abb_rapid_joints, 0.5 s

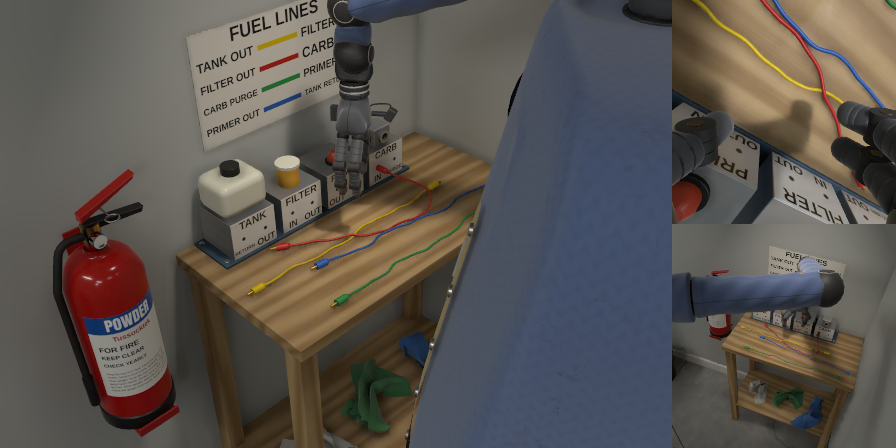R joints 91 84 -111 86 -71 6 -4, 562 -798 118, -3 8 -100, -12 99 8, 78, tips 0 -51 177, 15 50 178, -15 50 178. Torso joints 887. Base. Camera 64 424 919, 34 -75 -57, -92 -39 -4
MoveAbsJ [90.7,83.6,-111.1,86.3,-70.7,5.7,-4.3], vmax, fine, tool0;
g_MoveTo 78.1;
Set_thumb [0.0,-50.8,176.9];
Set_index [15.2,49.8,178.2];
Set_middle [-15.2,49.8,178.2];
Set_torso [886.7];
Set_base [0.0,0.0,0.0];

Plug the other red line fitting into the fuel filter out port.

MoveAbsJ [91.4,77.2,-111.1,92.9,-73.2,8.8,-12.0], vmax, fine, tool0;
Set_thumb [0.0,-50.2,176.6];
Set_index [15.2,49.8,178.4];
Set_middle [-15.2,49.0,177.9];
